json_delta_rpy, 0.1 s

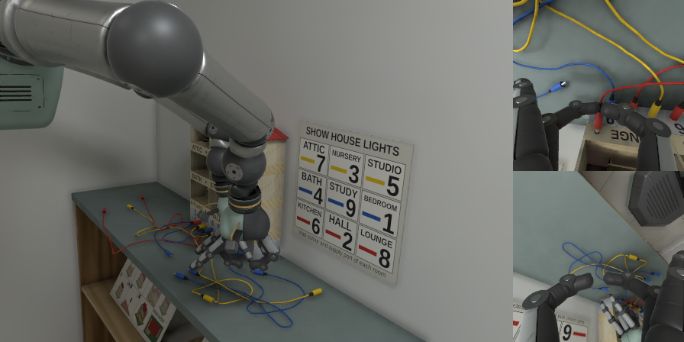R 415 -347 130, 17 20 -97, -76 65 0, 12, tips 0 -16 129, 23 100 132, 0 14 131, -23 103 129. L 541 -86 47, 18 -10 -98, -5 99 -11, 1, tips 0 12 129, 23 -93 137, 0 -6 131, -23 -90 138. Base. Camera -3 -1067 542, 50 83 -25, 86 -51 4

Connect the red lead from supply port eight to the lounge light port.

{"left": {"position": {"x": 0.2, "y": -0.3, "z": 2.3}, "rotation": {"roll": 0.3, "pitch": -0.7, "yaw": -0.5}, "index": {"index_x": 0.0, "index_y": 1.2, "index_z": 0.8}, "ring": {"ring_x": 0.0, "ring_y": 2.0, "ring_z": 1.0}}}
